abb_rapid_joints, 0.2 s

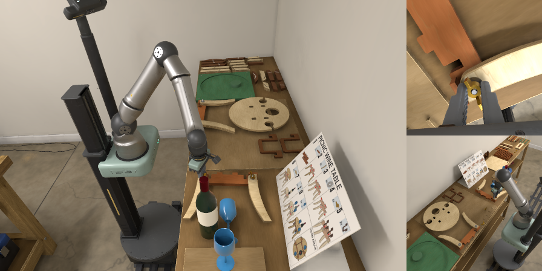R joints -21 36 -56 128 51 46 134, 393 -154 58, 1 10 -100, -44 -90 -9, 16. Torso joints 539. Base. Camera 501 -976 929, -8 78 -62, 100 4 -8
MoveAbsJ [-20.6,36.0,-56.3,127.6,51.0,46.4,133.9], vmax, fine, tool0;
g_MoveTo 15.8;
Set_torso [539.0];
Set_base [0.0,0.0,0.0];

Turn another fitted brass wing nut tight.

MoveAbsJ [-20.6,36.0,-56.2,127.5,50.9,46.4,133.6], vmax, fine, tool0;
g_MoveTo 52.8;
Set_base [0.0,0.1,0.0];
